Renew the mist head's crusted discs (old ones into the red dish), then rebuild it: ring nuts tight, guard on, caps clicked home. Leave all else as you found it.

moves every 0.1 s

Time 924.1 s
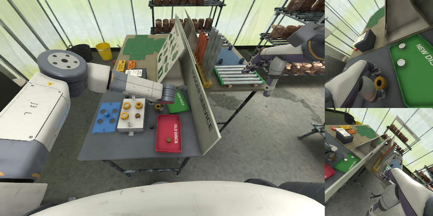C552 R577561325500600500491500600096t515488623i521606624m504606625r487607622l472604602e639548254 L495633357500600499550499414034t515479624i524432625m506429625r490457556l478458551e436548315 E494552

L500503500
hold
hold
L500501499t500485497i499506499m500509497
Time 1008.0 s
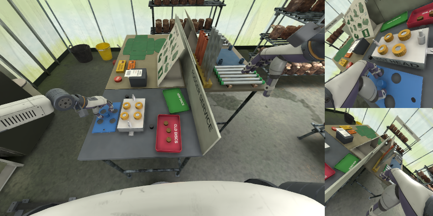C552 R577561325500600500491500600096t515488623i521606624m504606625r487607622l472604602e639548254 L422631343501600500439500421037t515480624i524428625m506427625r490460566l479461560e363557260 E494552

L500504500t500496500i500505500m500505500
Lt500496500i500505500m501505500
Lt500496500i500505500m501505500
Lt499496500i500506500m500505500
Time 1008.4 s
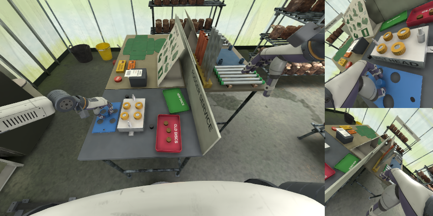C552 R577561325500600500491500600096t515488623i521606624m504606625r487607622l472604602e639548254 L422632343500600500439500421026t516475624i524434626m507434625r490460566l479461560e363557260 E494552

Lt499496500i500506500m500505500
Lt500496500i500506500m500505500
Lt500495500i500506500m500505500
Lt500498500i500506500m499500500
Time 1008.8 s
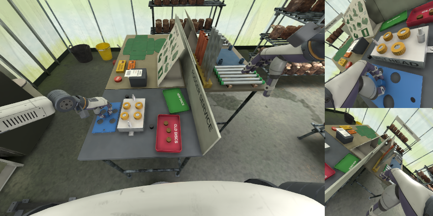C552 R577561325500600500491500600096t515488623i521606624m504606625r487607622l472604602e639548254 L422632343500600500439500421017t515471625i524441626m507439626r490460566l479461560e363557260 E494552

Li499503500m500501500
Lt501490497i498504498m500505498r500500499l500499499
Lt502483495i498507497m500508497r500500497l501500497
Lt502482494i498508496m499508496
L500499500t502483495i499509497m499509497r500500497l501500497
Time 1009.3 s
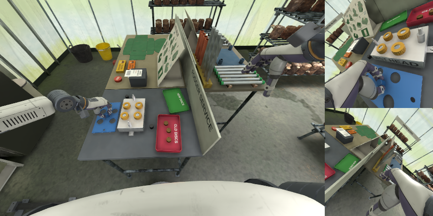C552 R577561325500600500491500600096t515488623i521606624m504606625r487607622l472604602e639548254 L422632343500600500439500421014t515470624i524442626m506439626r490460564l479461558e363557260 E494552

L500492500r500500497l501500497
L502482500r500500497
L508467500m500508496r500500497l500500498
L516456500t501483495m500509496r500500497l500500498
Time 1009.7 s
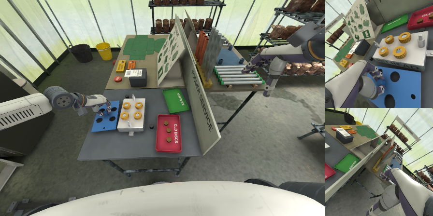C552 R577561325500600500491500600096t515488623i521606624m504606625r487607622l472604602e639548254 L423628342501600500439500421013t515469624i525443626m506440626r491460561l480461555e363556259 E494552

L527454501500501501500t501480493i497509496m500510495l500500498
L538458501t501478493i497510496m500511495r499499498l500499498e507486520
L547469501499502500500t502477492i497511496e512488528
L553478502e516489534
